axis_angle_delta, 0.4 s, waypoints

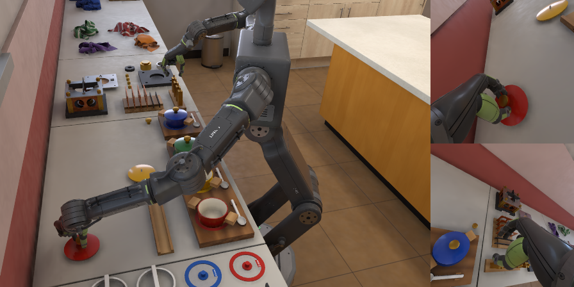R 385 -333 228, -1 0 -100, 100 0 -1, 42, tips 15 18 124, 23 75 125, 6 76 125, -10 40 66, -22 39 60. L 511 492 40, -2 1 -100, -66 75 2, 25, tips 16 -26 124, 24 -66 125, 5 -66 125, -10 -43 56, -22 -42 51. Base. Camera 70 1233 936, 6 -83 -56, -99 -10 4

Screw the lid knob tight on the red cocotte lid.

right position: -0.2 0.2 0.0; rotation: -0.41 -0.27 0.87 0.4; gripper: 4.2; thumb: 0.0 0.0 0.0; index: 0.0 0.1 0.0; middle: 0.0 0.1 0.0; ring: 0.0 0.1 -0.1; little: 0.0 0.0 0.0
left position: 0.0 0.0 0.1; rotation: 0.00 -0.01 1.00 31.0; gripper: 3.5; thumb: -0.1 0.5 0.0; index: 0.0 -0.6 0.0; middle: 0.1 -0.6 0.0; ring: 0.0 0.2 0.6; little: 0.1 0.2 0.7
base: 0.0 0.0 0.0
